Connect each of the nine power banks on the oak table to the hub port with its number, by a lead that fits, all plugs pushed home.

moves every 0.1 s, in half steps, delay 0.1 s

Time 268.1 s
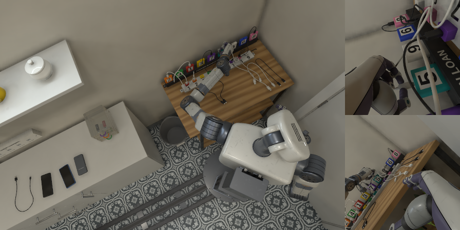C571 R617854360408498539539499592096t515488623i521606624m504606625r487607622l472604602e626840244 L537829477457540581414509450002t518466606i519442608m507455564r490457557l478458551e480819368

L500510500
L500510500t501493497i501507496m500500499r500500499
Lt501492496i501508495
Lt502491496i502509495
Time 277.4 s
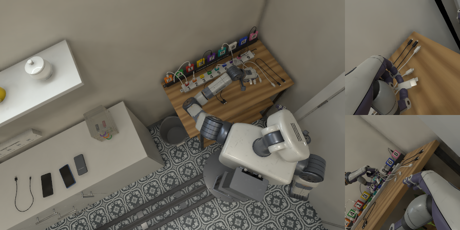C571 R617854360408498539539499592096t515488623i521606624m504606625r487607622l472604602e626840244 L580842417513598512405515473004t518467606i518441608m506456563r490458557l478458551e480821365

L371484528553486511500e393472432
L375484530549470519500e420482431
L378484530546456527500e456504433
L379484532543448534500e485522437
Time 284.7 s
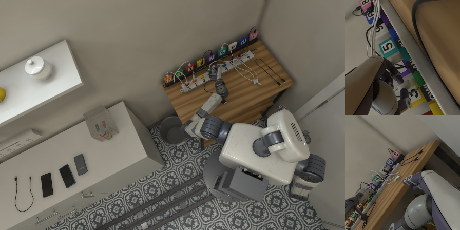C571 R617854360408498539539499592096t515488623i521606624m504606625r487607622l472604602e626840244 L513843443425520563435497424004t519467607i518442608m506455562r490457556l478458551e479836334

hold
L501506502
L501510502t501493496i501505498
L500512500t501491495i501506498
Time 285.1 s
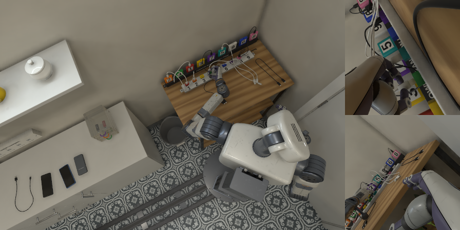C571 R617854360408498539539498592096t515488623i521606624m504606625r487607622l472604602e626840244 L513843443423520560438496422004t519467607i518442608m506455562r490457556l478458551e481837334

L500512500t500490494i501507497
Lt501489494i502508496
L500510503t501488493i502509495
Li502510495
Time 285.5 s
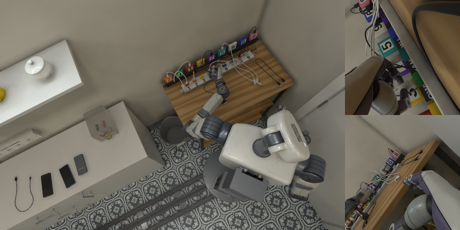C571 R617854360408498539539498592096t515488623i521606624m504606625r487607622l472604602e626840244 L513843442423521561438497422004t519467607i518442608m506455562r490457556l478458551e481837334

hold
L500506503t501487492
L501500502497498503500
L501496502
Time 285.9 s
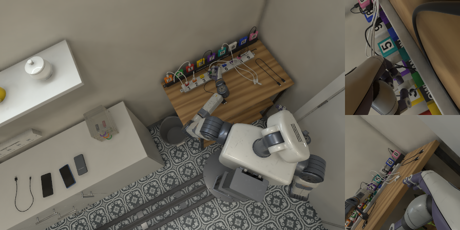C571 R617854360408498539539498592096t515488623i521606624m504606625r487607622l472604602e626840244 L513843442423521561438497422004t519467607i518442608m506455562r490457556l478458551e481837334

hold
L500498500
Lt501488493i502508496
Lt500490493i501507496
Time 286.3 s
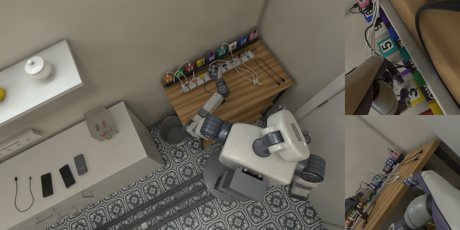C571 R617854360408498539539498592096t515488623i521606624m504606625r487607622l472604602e626840244 L513843442423521560438496422004t519467607i518442608m506455562r490457556l478458551e481837334

Lt500494496i500503498r500500499l500500499
Lt500493496i500505498
L498502501t500494497i500504499
L498504501t500494496
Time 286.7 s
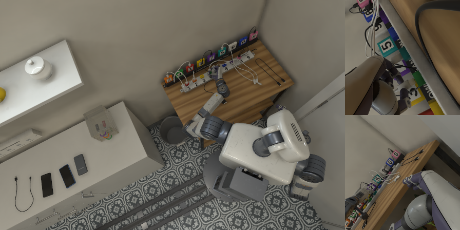C571 R617854360408498539539498592096t515488623i521606624m504606625r487607622l472604602e626840244 L513843442423521560438496422004t518467607i518441608m506455562r490457555l478458550e481837334

L498506501i501504498
L500508500i501505498l501500501
L500512500t501493496i501506497
Lt501491495i502507496
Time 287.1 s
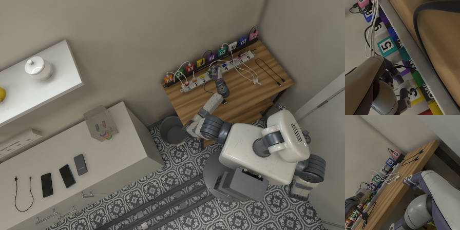C571 R617854360408498539539498592096t515488623i521606624m504606625r487607622l472604602e626840244 L513843442423521560438497422004t518467606i518441608m506455562r490457555l478458551e481837334

Lt501490494i502508496
Lt501489494i502509496
Lt501488493i502510495
hold
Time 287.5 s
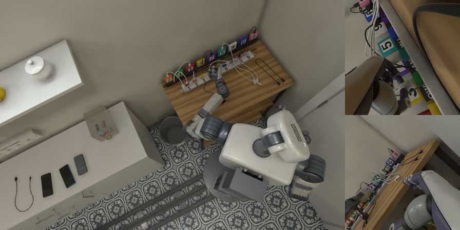C571 R617854360408498539539498592096t515488623i521606624m504606625r487607622l472604602e626840244 L513843442423521560438497422003t518467606i518442608m506455562r490457555l478458551e481837334

L500506503498500501500
L500498503498502501500
L500496503498504501500
L500496503
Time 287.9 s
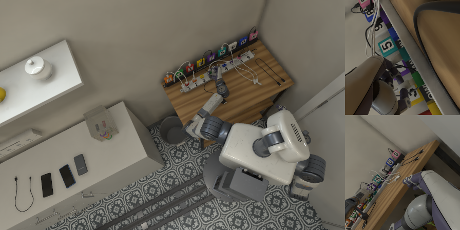C571 R617854360408498539539498592096t515488623i521606624m504606625r487607622l472604602e626840244 L513843442424521561437497422003t518467606i519442608m506455562r490457555l478458551e481837334

Lt500489494i501508496
Lt501491495i501507497
Lt500494496i500504498
hold
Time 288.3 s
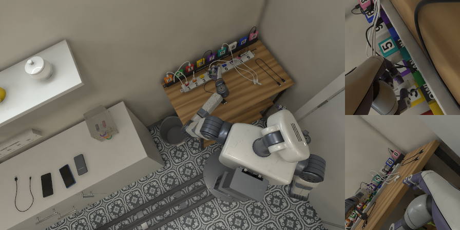C571 R617854360408498539539498592096t515488623i521606624m504606625r487607622l472604602e626840244 L513843443424521562436497423003t518467606i518442608m506455562r490457555l478458551e480836334

hold
L498502501
L498504501
L498506501
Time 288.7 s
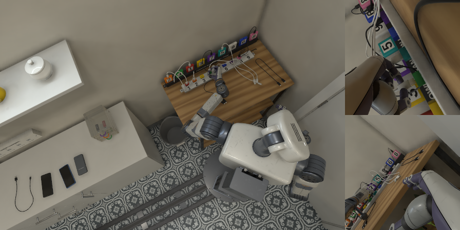C571 R617854360408498539539498592096t515488623i521606624m504606625r487607622l472604602e626840244 L513843443424521562436497423004t518466606i518441608m506455562r490457555l478458551e480836334

L500508500
L500512500500500500500t500493496i501506498
Lt500492495i501507497
Lt501491495i502508497
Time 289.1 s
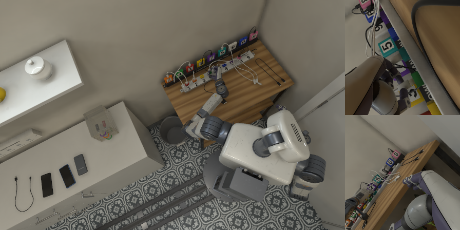C571 R617854360408498539539498592096t515488623i521606624m504606625r487607622l472604602e626840244 L513844443424521562436498423003t518466606i518441608m506455562r490457555l478458551e480836333

Lt502490494i502509496
Lt502489493i502510495
Lt501488493
L500500500
L500482500e493494511
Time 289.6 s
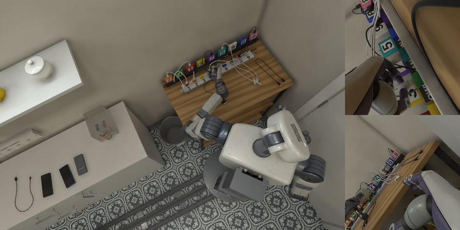C571 R617854360408498539539498592096t515488623i521606624m504606625r487607622l472604602e626840244 L513844443425521562436498423003t518466606i518441608m506455562r490457555l478458551e480836333

L507460489492502496500
L516444469481508487500t501490494i501509496
L524448450469518478500t501493496i501505498
L531462446463526473500t501492495i501506497
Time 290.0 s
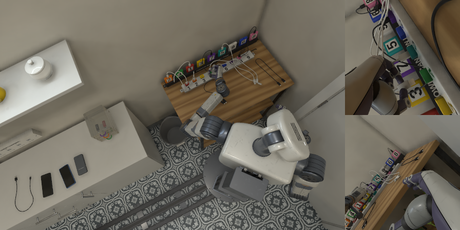C571 R617854361408498539539499592096t515488623i521606624m504606625r487607622l472604602e626840244 L515838440427528562434496425003t518466606i518441608m506455562r490457555l478458551e477835335

L536478452459532469500t501491494i501508496
L541496461455538467500t501490494i502509496
L543508465453540468500t501489493i502510495
L544512469452542470500t501488493
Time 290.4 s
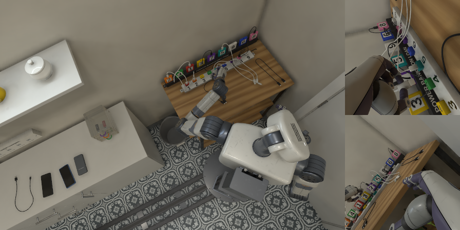C571 R617854360408498539539499592096t515488623i521606624m504606625r487607622l472604602e626840244 L522834431448557564419492442003t518466606i518441608m506455562r490457555l478458551e470831337

L544514469452540472500
L544514472450536474500
L545516473448530478500
L547516475446526482500
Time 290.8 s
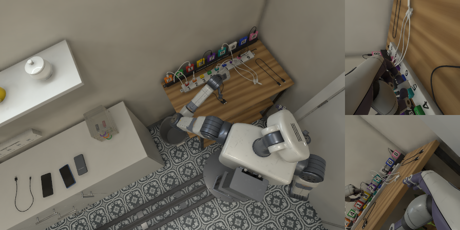C571 R617854360408498539539498592096t515488623i521606624m504606625r487607622l472604602e626840244 L532837424477583551405494468003t518466606i518441608m506455562r490457555l478458551e463824343

L548516476446520485500
L549516475445514486500
L551518474444506489500t501490494i501509496
L551518474444502489500t501491495i501508497
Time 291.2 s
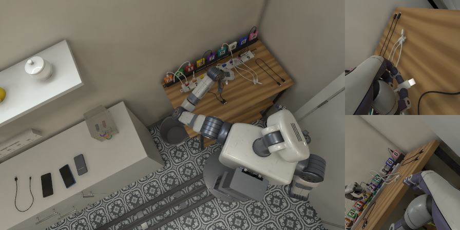C571 R617854360408498539539499592096t515488623i521606624m504606625r487607622l472604602e626840244 L542841417493598520401496484003t518466606i518441608m506455562r490457555l478458551e468822353

L548522476444496489500t501495496i501504498
L543526480447494489500
L533536486453492490500
L518548493458492490500t500495497
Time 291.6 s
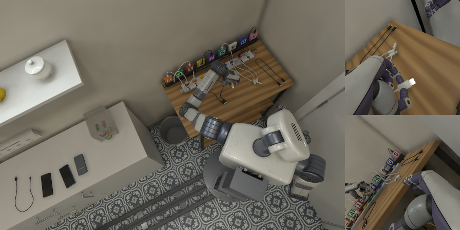C571 R617854360408498539539499592096t515488623i521606624m504606625r487607622l472604602e626840244 L552845411500599483401497485004t519466606i518441608m506455562r490457555l478458551e479824360

L507556499467492491500
L501558502475494492500
L498548501485496494500
L498538501
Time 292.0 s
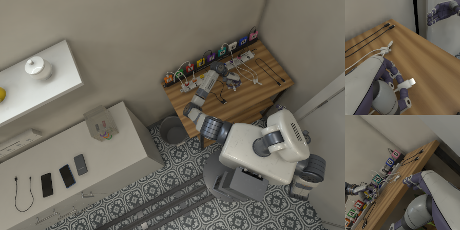C571 R617854360408498539539499592096t515488623i521606624m504606625r487607622l472604602e626840244 L555855409508591460402499480004t519466606i518441608m506455562r490457555l478458551e484827360

L500524500
hold
L500506500t500494497i501506498
Lt500493497i501507497
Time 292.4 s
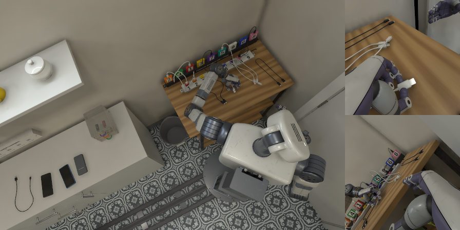C571 R617854360408498539539498592096t515488623i521606624m504606625r487607622l472604602e626840244 L555860409509590457402500479004t519466606i518441608m506455562r490457555l478458551e485827359

Lt500492496i501508496
Lt500494497i501507497
Lt500498499i501502499
Lt500501500i500499500
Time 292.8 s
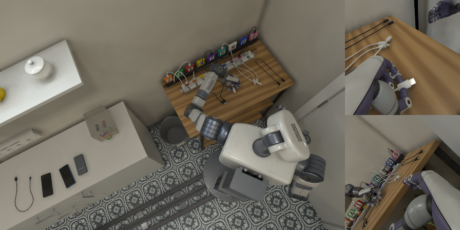C571 R617854360408498539539498592096t515488623i521606624m504606625r487607622l472604602e626840244 L555860409509590457402500480003t519466605i518441608m506455562r490457555l478458551e485828359

Lt500504501i500497500
Lt500506501i500495500
Lt499507502i499494500m500501505r500502504l500502504
Lt499503500i499494500m500501506r500501503l500501503
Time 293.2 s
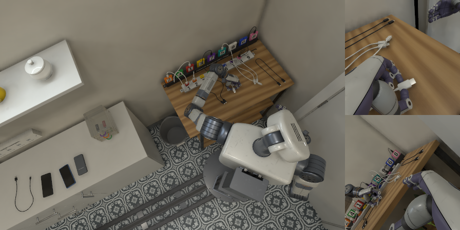C571 R617854360408498539539499592096t515488623i521606624m504606625r487607622l472604602e626840244 L555861409509590457402500479008t519470606i518438608m506455562r490457555l478458551e485828359

Lt498500500i498495500m500500506r500502507l501502506
L500500500m500500506r500501504l501501504
Lm500500506l500500503
L498498501r500500502l500500502
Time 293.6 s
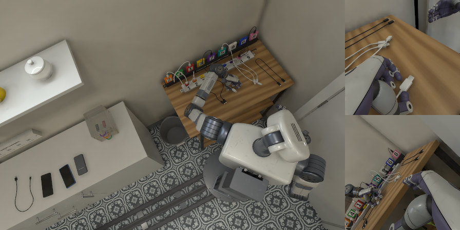C571 R617854360408498539539498592096t515488623i521606624m504606625r487607622l472604602e626840244 L555860409509590457402500479014t518472606i517432608m506456569r490459562l479461557e485828359

L499484506t500498499i500502499r500500503l500500502
L497470513t501495498i501505498m500500498r500500501l501500500
L495468525t501493497i501507497m500500497r500500497l501500497
L492482532t500502501i500499501m500500501r500500502l500500501
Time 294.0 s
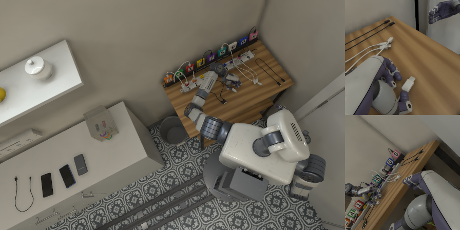C571 R617854360408498539539499592096t515488623i521606624m504606625r487607622l472604602e626840244 L554858410509590457402500479011t517470606i517433607m506456573r490459564l479461559e485827360

L496492527i499498502m500500502r500500502
Lr500500502l500500502
L498500501m500500501r500500501l500500501
hold
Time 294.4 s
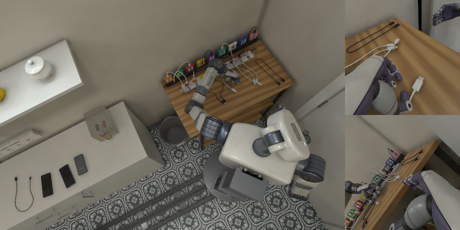C571 R617854360408498539539499592096t515488623i521606624m504606625r487607622l472604602e626840244 L554855415509590457402500479012t518472606i517433608m506456573r490459565l478461559e487825363

Li500501500
L502502499500494500500
L501504494500484500500
L500504490500474500500
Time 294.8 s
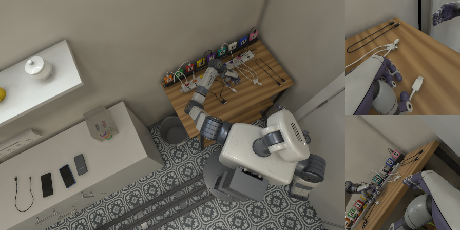C571 R617854360408498539539499592096t515488623i521606624m504606625r487607622l472604602e626840244 L553855415509590457402500478012t517472607i517434608m506456574r490460566l478461560e486825363

L498504488500468500500
L500504487500466500500e485524453
L500504487500464500500
L501504486500464500500
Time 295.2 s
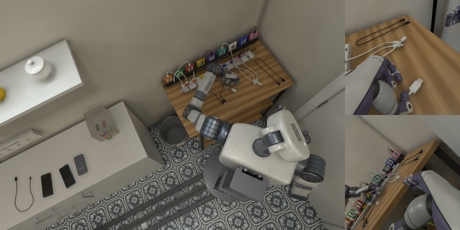C571 R617854360408498539539498592096t515488623i521606624m504606625r487607622l472604602e626840244 L554856413517590460409500460012t517472607i517434608m506456574r490460566l478461560e483828356

L500506487500464500500
L500506484500466500500
L500506487502466499500
L501506486502466499500
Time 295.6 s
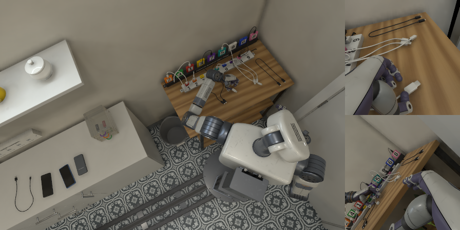C571 R617854360408498539539498592096t515488623i521606624m504606625r487607622l472604602e626840244 L554857411526590465421500439012t517472607i517434608m506456574r490460566l478461560e480832346

L500506487500466500500
L500512487500472500500
L501522492500484500500
L500524497500494500500
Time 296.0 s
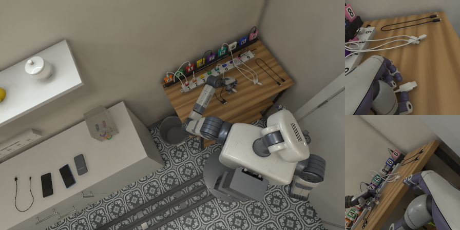C571 R617854360408498539539498592096t515488623i521606624m504606625r487607622l472604602e626840244 L554858408534590472437500423012t517472607i517434608m506456574r490460566l478461560e480836336

L500516500
hold
L500508500
hold
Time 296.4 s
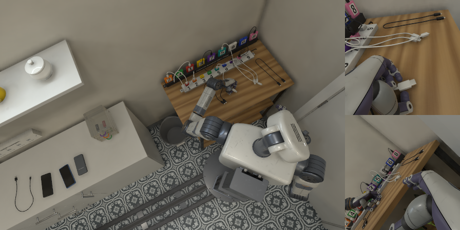C571 R617854360408498539539498592096t515488623i521606624m504606625r487607622l472604602e626840244 L554861408535590474439501421012t518472606i517434608m506456574r490460566l478461560e480836334

Lt499495500i500505500
hold
hold
Li500505500
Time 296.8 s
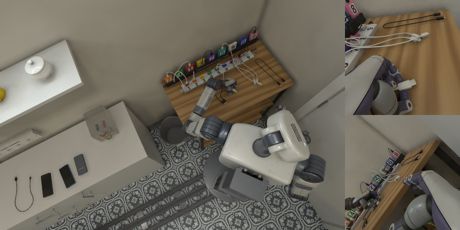C571 R617854360408498539539498592096t515488623i521606624m504606625r487607622l472604602e626840244 L554861408535590474439501421008t518470606i518437608m506456574r490460566l478461560e480836335

hold
Lt499498500i500502500
Lt499500499i500502499
Lt500497498i501504497m500500497r500500498l501500498
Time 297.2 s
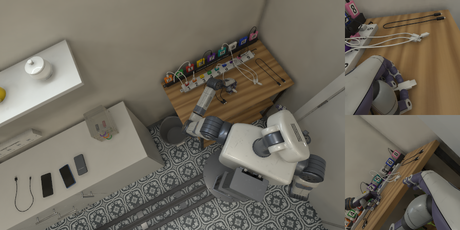C571 R617854360408498539539498592096t515488623i521606624m504606625r487607622l472604602e626840244 L555861408535590474439501421005t518468606i518440608m506456574r490460566l478461560e480836335

Lt500494497i501507496r500500497
Lt500493498i501507497m500500497l501500497
L499502498m500500497r500500497
L497480500501500502500m500500497r500500497l501500497
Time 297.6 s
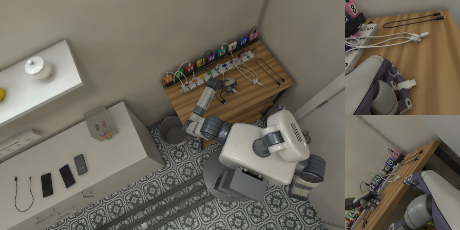C571 R617854360408498539539498592096t515488623i521606624m504606625r487607622l472604602e626840244 L555861408535590474439501421004t518467605i518440607m506456571r490460563l479461557e480836334

L495452504505502506500m500500497
L485424513520506518500t500495498i501506497m500500497r500500497l500500498
L474416519533512527500t500496498m500500497l500500498e476476540
L460432527545518533500m500500497r500499497l500500498
